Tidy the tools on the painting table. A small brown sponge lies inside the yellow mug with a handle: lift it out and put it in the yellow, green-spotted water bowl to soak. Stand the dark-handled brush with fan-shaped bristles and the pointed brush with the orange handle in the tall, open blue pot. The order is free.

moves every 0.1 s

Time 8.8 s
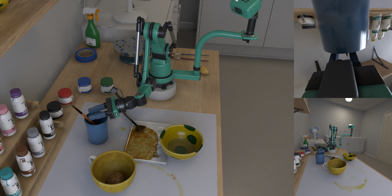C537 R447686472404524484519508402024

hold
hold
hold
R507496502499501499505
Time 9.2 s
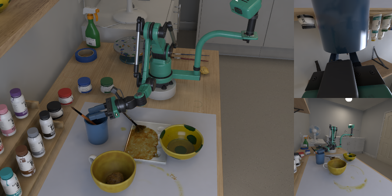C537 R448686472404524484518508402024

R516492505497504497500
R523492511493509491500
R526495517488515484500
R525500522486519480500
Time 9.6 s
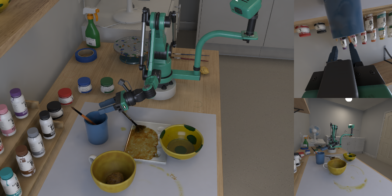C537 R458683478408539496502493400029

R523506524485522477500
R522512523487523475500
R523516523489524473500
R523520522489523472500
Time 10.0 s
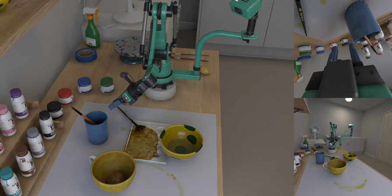C537 R468689488432571514462482409029

R522521519488521472500
R520519516487521473500
R519517514486521473500
R519518513487522473500
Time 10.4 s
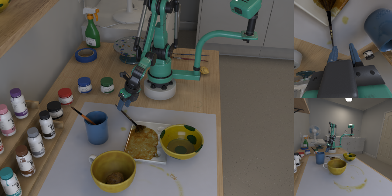C537 R477697496471595513429488430029

R516517511489520476500
R511516507493514482500
R506513503497507490500
R503508501499503496500
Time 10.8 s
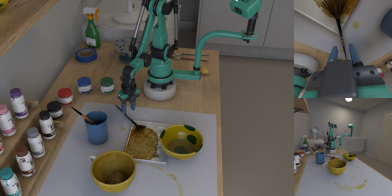C537 R481704498495600507416500445029

hold
hold
hold
R500504501
R500510501
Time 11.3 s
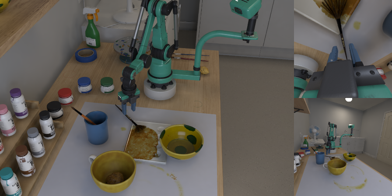C537 R481705499495600507416500445029

R500516501500499500500
R501520501
R501518501
R500512500
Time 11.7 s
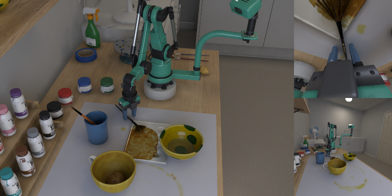C537 R481713499495600507417500445029

R500506500
hold
hold
hold
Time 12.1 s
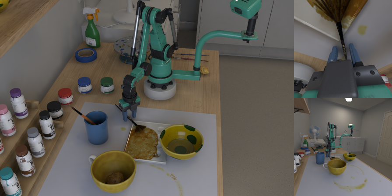C537 R481714499495600507417500445029

hold
hold
hold
hold
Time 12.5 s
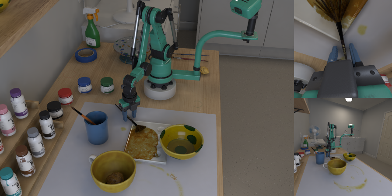C537 R481714499495600507417500445029

hold
hold
R500500500500500500470
hold
hold
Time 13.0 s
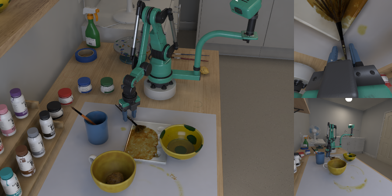C537 R481714499495600507417500445029

hold
hold
hold
R499498500
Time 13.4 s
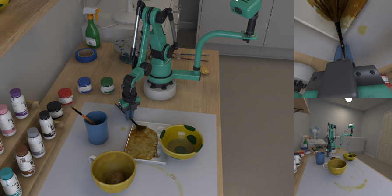C537 R481714499495600507417500445007

R498493499499501500500
R497486497498502501500
R493477494495506501500
R488470489492510502500
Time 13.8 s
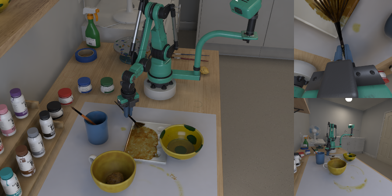C537 R479707497495600504414498448007

R484467483486516503500
R480468479481521503500
R477469477477524503500
R475468476476525502500
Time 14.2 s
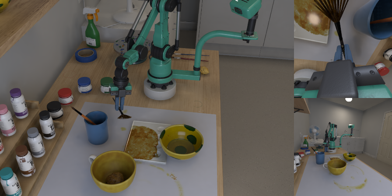C537 R471693489489597480404484478007

R475464476476525502500
R475461477476524502500
R475458477476522503500
R475456477475520503500
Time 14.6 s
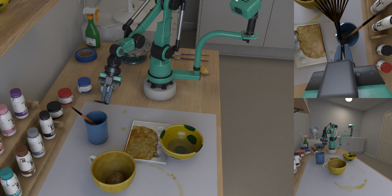C537 R460676479474585454404481520007

R476457477473519503500
R478463477471518503500
R479470477470517502500
R481478479471515501500
